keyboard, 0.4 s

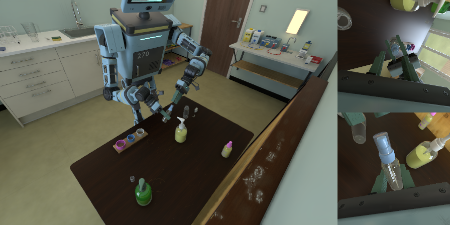R 22 658 724, 75 60 -28, 11 -54 -84, 30. L 61 579 787, -46 69 -55, -42 -72 -55, 40. Base. Camera 1545, 3 65 76, 100 -4 0

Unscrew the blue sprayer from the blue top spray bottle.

R> d4 k2 q1 j2 x9 L> a1 f4 s5 k8 e12 l10
